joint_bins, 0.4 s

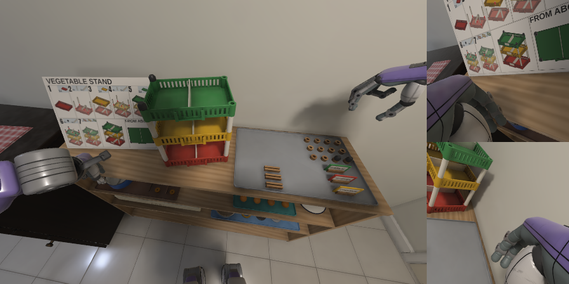R joints 85 94 -61 96 114 -70 -36, 391 -444 287, 1 1 -100, 80 61 1, 46, tips 15 16 124, 24 77 126, 6 77 125, -10 40 66. L joints 101 83 -117 136 31 -79 107, 350 345 97, 0 0 -100, -77 -64 0, 26, tips 15 -26 124, 23 -68 125, 6 -67 126, -10 -40 66. Torso joints 517. Base. Head -4 50. Camera 107 -6 528, 64 -5 -76, -7 -100 0

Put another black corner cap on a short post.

112 111 119 60 146 122 57 123 128 128 128 128 128 128 128 128 128 128 128 128 128 128 128 128 128 128 128 70 128 128 128 128 128 128 128 128 128 128 128 128 128 128 128 128 128 128
